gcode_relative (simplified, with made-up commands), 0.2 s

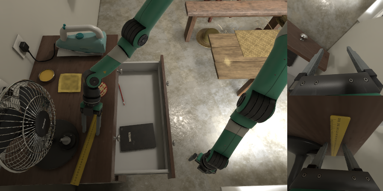R 594 -207 319, 57 29 -77, -46 89 -1, 50. L 378 261 154, 0 0 -100, 0 100 0, 80. Base. Camera 619 103 1081, -36 -28 -89, -63 78 1

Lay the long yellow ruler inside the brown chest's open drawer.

T1 G91 G1 X0.0 Y0.0 Z0.0 A0.0 B0.0 C0.0 S11.3
